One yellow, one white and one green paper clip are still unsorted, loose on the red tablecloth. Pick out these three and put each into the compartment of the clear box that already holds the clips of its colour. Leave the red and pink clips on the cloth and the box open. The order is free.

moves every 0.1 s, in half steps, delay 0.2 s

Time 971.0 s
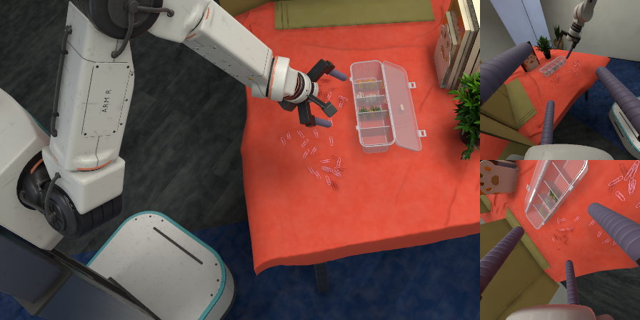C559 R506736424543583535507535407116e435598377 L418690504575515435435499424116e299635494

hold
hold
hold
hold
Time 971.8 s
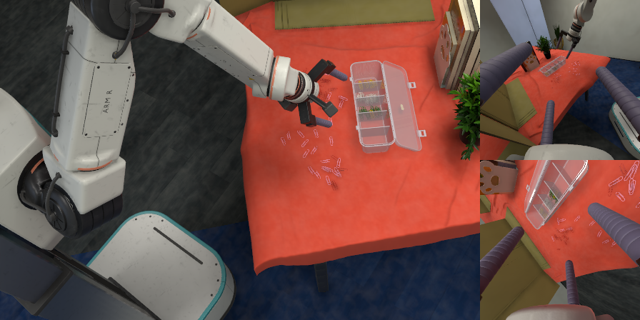C559 R507736424543584535507535407116e436598377 L419690504575515435435499424116e299635494

done
